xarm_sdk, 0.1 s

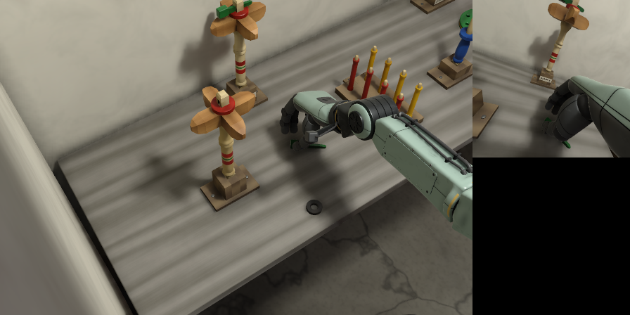R 581 -12 43, 20 21 -96, 95 -29 13, 26, tips 19 34 148, 31 79 150, 8 79 150, -13 49 80. Camera 52 462 925, 51 -31 -81, -56 -83 -4
arm.set_servo_cartesian([580.6, -12.4, 42.6, 172.2, -14.9, 75.2])
arm.set_gripper_position(191)
arm.move_thumb(19.3, 33.7, 148.5)
arm.move_index(30.8, 78.6, 149.7)
arm.move_middle(8.1, 78.8, 149.6)
arm.move_ring(-13.3, 48.6, 79.9)

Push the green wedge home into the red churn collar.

arm.set_servo_cartesian([581.3, -10.9, 28.3, 172.0, -14.9, 75.1])
arm.set_gripper_position(192)
arm.move_thumb(19.6, 33.3, 147.9)
arm.move_index(30.8, 78.3, 150.0)
arm.move_middle(8.1, 78.6, 149.8)
arm.move_ring(-13.3, 48.6, 80.0)
